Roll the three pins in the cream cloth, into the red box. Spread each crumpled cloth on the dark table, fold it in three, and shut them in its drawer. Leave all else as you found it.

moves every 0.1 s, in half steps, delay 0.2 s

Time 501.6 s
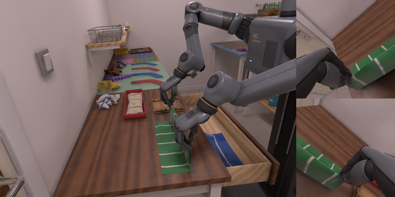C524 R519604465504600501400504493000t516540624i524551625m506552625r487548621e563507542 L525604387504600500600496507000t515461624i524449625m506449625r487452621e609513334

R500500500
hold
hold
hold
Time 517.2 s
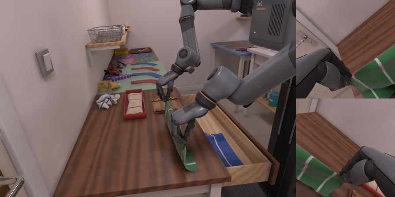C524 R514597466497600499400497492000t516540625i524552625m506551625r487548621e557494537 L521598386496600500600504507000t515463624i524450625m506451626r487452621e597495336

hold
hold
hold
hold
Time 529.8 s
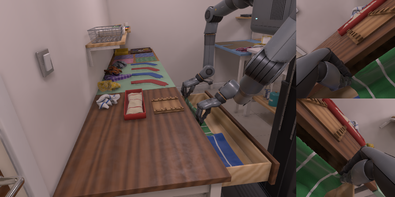C524 R555636557476596515403477493000t516539625i524552625m506550625r487548621e602513576 L560636478478597501597522507000t515463624i524450625m506451626r487452621e589549402

hold
R506504500 L504504500
R510508500 L510508500502500502500
R512510501 L514510501
R514510501502500500500 L514510501
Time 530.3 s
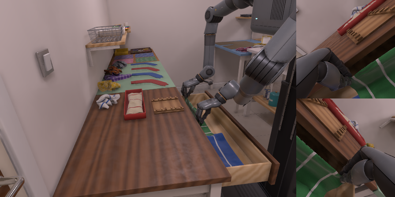C524 R555637558476596515403477493000t516539625i524552625m506550625r487548621e602513576 L561637478478597501597522507000t515463624i524450625m506451626r487452621e589549402

R516512501 L514512501
R516514501 L516514501502500500500
R516514501e496512494 L516514501502500502500
R516514501 L516514501
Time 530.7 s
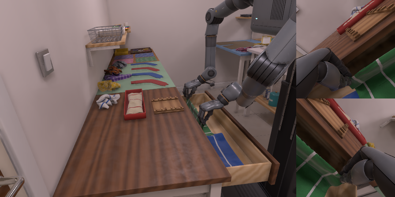C524 R558640558476596516403477493000t516539625i524552625m506550625r487548621e603515575 L564640478477597502597523507000t515463624i524450625m506451626r487452621e592550403

R516516501 L518516501e524514501
R520516501502500500500 L518516503502500500500e528516499
R518516501 L518516501
R518516501 L518516501502502502500
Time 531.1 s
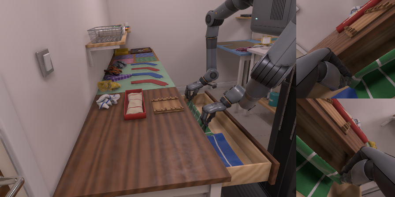C524 R561643558476596516403477493000t516539625i524552625m506550625r487548621e603518574 L567642479476597503597524507000t515463624i524450625m506451626r487452621e595553404

R518518501502502502500 L518518501
R518518501 L518518501e526512505
R518518501 L520518501e530514505
R518516501 L518516501502500502500e528512505
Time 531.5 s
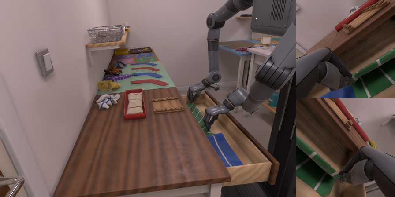C524 R566647558475595518403476493000t516539625i524552625m506550625r487548621e604522573 L571647479475597504597525507000t515463624i524450625m506451626r487452621e599555405

R518518501 L518516501
R518518501502500500500 L518518501
R516516501 L516518501
R516516501 L516516501
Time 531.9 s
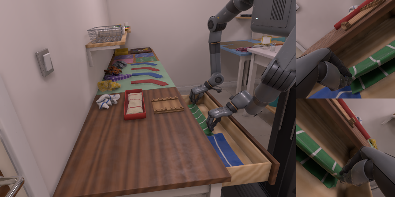C524 R570651559475595518403476493000t516539625i524552625m506550625r487548621e606526571 L575650479474597505596525507000t515463624i524450625m506451626r487452621e605557406

R516516503 L514514501502500502500e526508507
R514514501500500502500 L514516501e530510505
R514514499 L514514501e526508507
R514514501 L512512501e522506507
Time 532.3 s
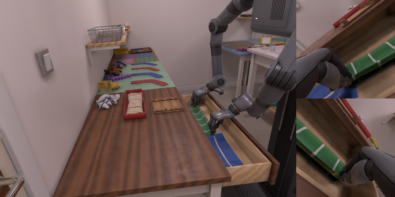C524 R573654559474595518403475493000t516539625i524552625m506550625r487548621e608529569 L578654479474596505596526507000t515463624i524450625m506451626r487452621e610559408

R512512501 L512512501e522504507
R508510500 L510512500e520504507
R506506500 L506506500
hold
